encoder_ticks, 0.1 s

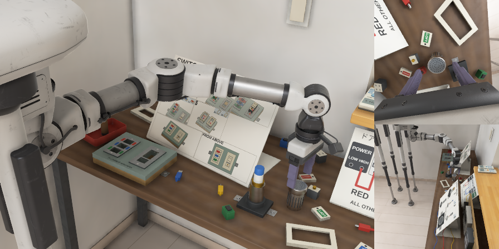R joints 6 93 98 64 84 85 -150, 752 -393 802, 0 1 -100, -99 17 0, 76. Torso joints 559. Base. Camera -171 -617 1459, 74 46 -49, 54 -84 2
2116,3109,3159,2776,3001,3018,346,76,559,0,0,2048

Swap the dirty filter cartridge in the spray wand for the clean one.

2117,3101,3164,2775,3006,3010,345,76,559,0,0,2048
